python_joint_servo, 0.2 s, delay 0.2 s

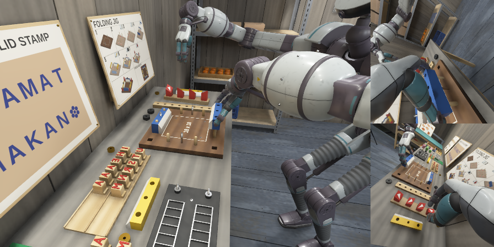R joints 115 73 -59 91 112 -83 -41, 716 -463 211, 0 1 -100, 49 87 1, 19, tips 21 38 153, 34 78 155, 9 78 154. L joints 135 47 -99 121 99 -38 -50, 645 -21 102, 46 -19 -87, 37 93 -1, 119, tips 22 26 145, 30 -140 147, 6 -140 149. Torso joints 288. Camera 893 695 479, -14 -86 -50, -99 15 1
right.servo_j([2.000, 1.268, -1.026, 1.583, 1.954, -1.440, -0.717])
right.gripper.move(0.019)
right.move_thumb(0.021, 0.038, 0.153)
right.move_index(0.034, 0.078, 0.155)
right.move_middle(0.009, 0.078, 0.154)
left.servo_j([2.353, 0.815, -1.735, 2.120, 1.730, -0.660, -0.881])
left.gripper.move(0.119)
left.move_thumb(0.022, 0.026, 0.145)
left.move_index(0.030, -0.140, 0.147)
left.move_middle(0.006, -0.140, 0.149)
torso.move(0.288)

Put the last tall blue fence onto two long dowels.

right.gripper.move(0.020)
right.move_thumb(0.021, 0.039, 0.153)
right.move_middle(0.009, 0.079, 0.154)
left.servo_j([2.345, 0.815, -1.738, 2.120, 1.720, -0.655, -0.879])
left.move_thumb(0.019, 0.021, 0.146)
left.move_index(0.029, -0.125, 0.153)
left.move_middle(0.007, -0.130, 0.151)
